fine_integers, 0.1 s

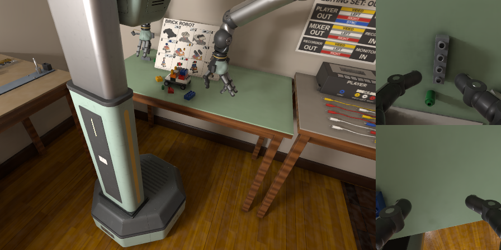R 342 -243 815, 0 0 -100, -1 -100 0, 60, tips 0 -39 145, 23 99 132, 0 38 146, -23 103 129. L 539 354 789, -4 -2 -100, 94 33 -5, 35, tips 0 27 145, 23 -103 129, 0 -26 147, -23 -103 129. Base. Camera -510 -574 1299, 68 37 -63, 52 -85 7
34154,-24329,81519,-31412,220,-63,5950,0,-3947,14502,2303,9934,13208,0,3773,14640,-2303,10262,12916,53925,35428,78931,-18026,-25452,631,3545,0,2717,14495,2303,-10256,12906,0,-2598,14667,-2303,-10261,12922,0,0,0

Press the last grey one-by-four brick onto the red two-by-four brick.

34168,-24321,81508,-31401,220,-57,5977,0,-3981,14457,2303,10313,12834,0,3782,14633,-2303,10173,12956,53936,35393,78440,-18046,-25452,606,3113,0,2367,14495,2303,-10231,12984,0,-2248,14667,-2303,-10203,12919,5,-15,-1
